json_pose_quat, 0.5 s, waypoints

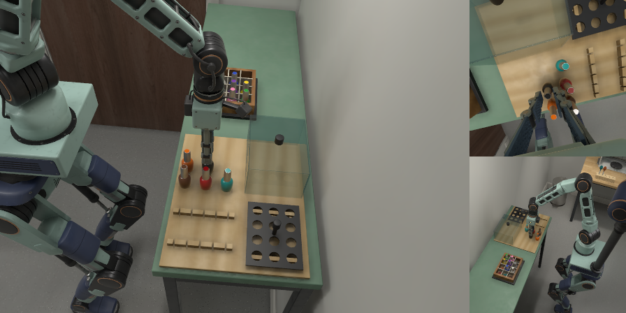R 434 -24 84, 0 0 -100, 0 -100 0, 27. Camera 482 -634 779, 2 65 -76, 100 5 7
{"arm": {"position": [0.434, -0.024, 0.084], "rotation": [0.000, 1.000, -0.001, 0.002], "gripper": 0.027}}

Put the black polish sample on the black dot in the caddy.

{"arm": {"position": [0.433, -0.023, 0.081], "rotation": [0.001, 1.000, 0.001, 0.002], "gripper": 0.000}}
